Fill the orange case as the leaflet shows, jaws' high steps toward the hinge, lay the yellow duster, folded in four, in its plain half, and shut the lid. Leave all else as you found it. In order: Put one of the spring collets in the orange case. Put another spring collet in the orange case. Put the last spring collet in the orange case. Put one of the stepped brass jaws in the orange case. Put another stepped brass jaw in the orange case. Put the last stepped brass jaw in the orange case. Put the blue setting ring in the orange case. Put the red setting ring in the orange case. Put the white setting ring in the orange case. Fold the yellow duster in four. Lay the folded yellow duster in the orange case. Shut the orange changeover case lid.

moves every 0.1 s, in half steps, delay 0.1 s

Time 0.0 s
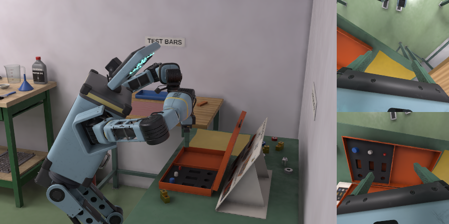C519 R521680671501600500495500600110e487639604 L509675749501600500494500600110e487633822

hold
R500494500e504506502 L500494500e504508500
R500480500e508512502 L500480500e508510497
R500464500501500498500e509506505 L500466500501500498500e507500495
R499452502e507498508 L500452500e506490492
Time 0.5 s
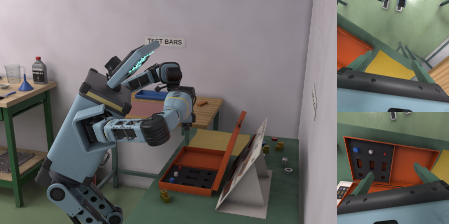C519 R521675671501600500495500600110e489640604 L509671749501600500493500600110e488634822

R497442501e507488513 L497442501501500498500e502480492
R499444502e502478510 L497444501e499472493
R500454500499500497500e498474508 L500454500e496474494
R500464500e496476507 L501462498e494476495
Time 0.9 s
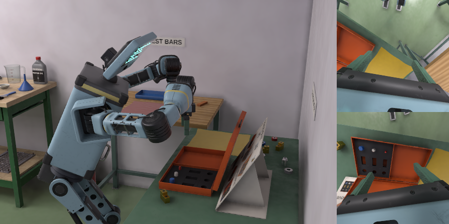C519 R521663671503600500495500600110e489636606 L509659749502600501493500600110e488628820

R500460500e495476509 L500460500500500500500e492472494
R500458500e495474511 L500460500e490472493
R500468500501500503500e494482512 L500468500e490480493
R500482500e490488511 L502480501499500502500e488488492
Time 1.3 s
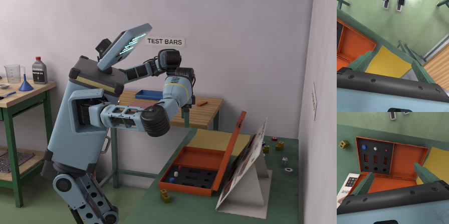C519 R520655671502600500495500600110e488631608 L509651749502600501493500600110e486623818

R502498501499500502500e495502511 L504496500e493504492
R502508501499500502500e500512509 L503508499501500503500e499512493
Le504510497
hold
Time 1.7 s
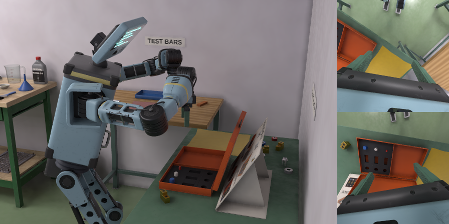C519 R521656671501600500495500600110e487632610 L510651749500600501493499600110e486624817

hold
hold
B502501496
B505502487
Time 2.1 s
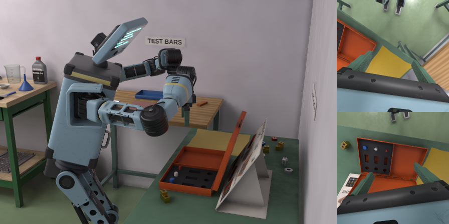C519 R521655671501600500495500600110e487632610 L509651749500600501494499600110e486624817

B509504475
B514507464
B518508454
B522509445
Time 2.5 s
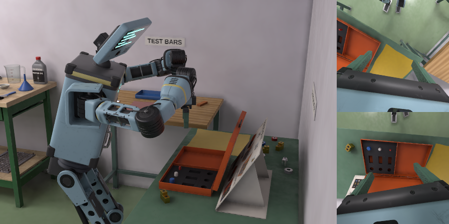C519 R521655662501600500506500600110e481632605 L517650741501600501504499600110e501624811

B525511438
B527512432
B529512427
B530512423
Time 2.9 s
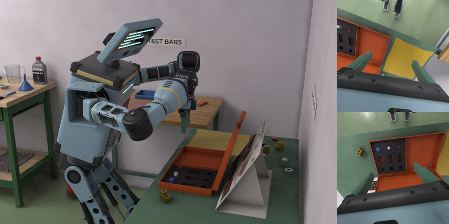C519 R519655645501600500526500597110e468632597 L531651723500600500524499597110e530624794

B530512422
B530512423
B530512424
B529512427
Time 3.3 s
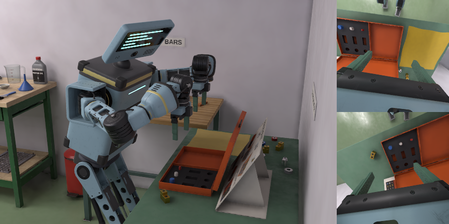C519 R511655626501600500548500588110e451632591 L542650698501600500546499589110e557624769

B526511433
B524510440
B521509448
B517508456
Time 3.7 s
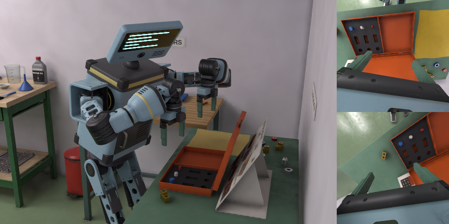C519 R503655612501600499563500577110e437632589 L546651678501600500562499579110e575624744

B512506466
L499498502 B508504477
B504502489
hold
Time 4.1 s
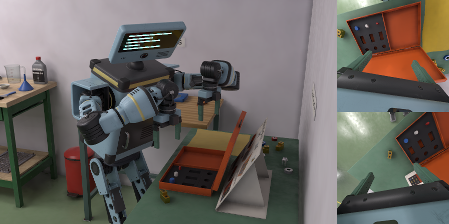C519 R499655608501600499569500572110e431632590 L547650669501600500568499574110e580624734

hold
hold
hold
hold
R486524502e475496496 L513508531503488504500e512488538
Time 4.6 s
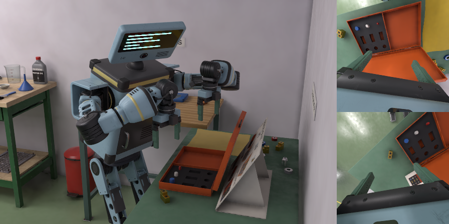C519 R499655608501600499569500573110e431632590 L547650670501600500568499574110e580624734

R468550506e447490493 L527518566504474505488e523476582
R450572510e428494492 L537524595505462507500e525466618
R440588512502500501500e424514495 L542528611505456512478e519474640
R436596512 L548532617506452514500e510504642
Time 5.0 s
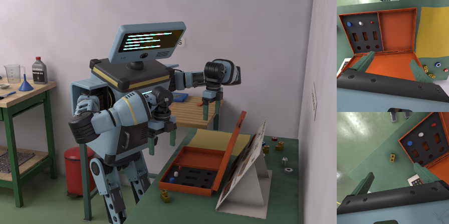C519 R491667609501600499569500573110e418633588 L553655685496600503550499586091e585618757

R438592511 L551534616506452514484e500528641
R451574509 L550538613505452516500e487534639
R465550507 L555540609504450518482
R481528506 L561546601503448520500
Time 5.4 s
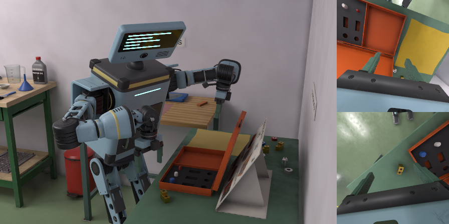C519 R479685611500600500569500573110e405639589 L565663710483599502516500599062e582625788

L567550588500448522492
L578560562498446526500
L587570531494444529500
L590576490491448527500
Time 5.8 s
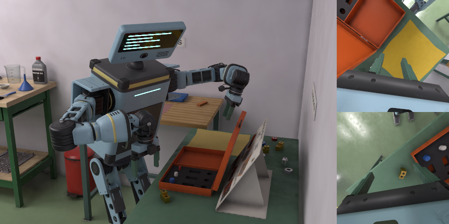C519 R478687612501600500569500573110e405639589 L580675727466594491475500597047e575632806

L589578458491452522500
L584578433492458516500
L575576424494464508500e529522434
L558564431497470501500e525516438
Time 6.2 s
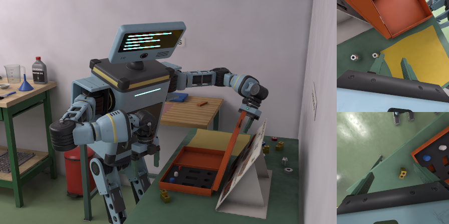C519 R478687612500600500569500573110e405639589 L599692717458586472443499582047e580637795

L541546447499478497500
L519524467
L505508485
hold
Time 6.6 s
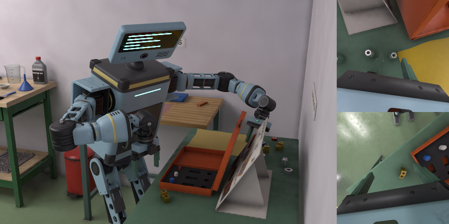C519 R478687612500600500569500573110e405639589 L606700708462586467433500574047e582639789

hold
hold
hold
L486520497500498500500
L476542494
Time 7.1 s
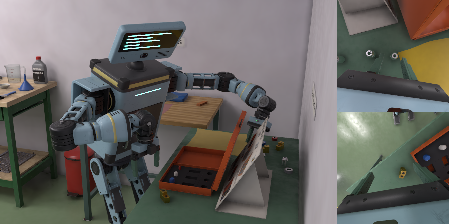C519 R478687612500600500569500573110e405639589 L606701708463586466433500574047e582640789

L477552493
L484546492
L492528494
hold
